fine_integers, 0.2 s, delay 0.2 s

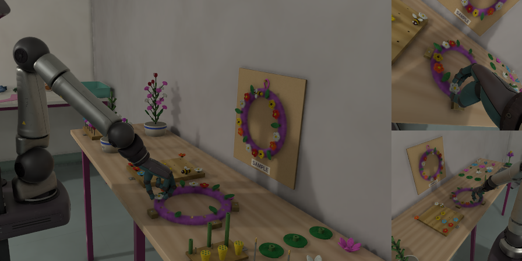R 383 -240 46, 0 -1 -100, 96 -29 0, 24, tips 14 27 124, 24 67 125, 6 66 125, -10 43 56, -22 42 51. Base. Camera -92 -1206 557, 51 82 -26, 85 -52 3
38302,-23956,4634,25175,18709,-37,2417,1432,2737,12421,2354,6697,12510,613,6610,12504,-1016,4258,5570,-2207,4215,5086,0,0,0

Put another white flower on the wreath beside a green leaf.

38221,-23986,3888,25173,18712,-37,3190,1412,2263,12457,2368,7173,12519,618,7085,12503,-1052,4201,5611,-2168,4220,5101,-16,8,0
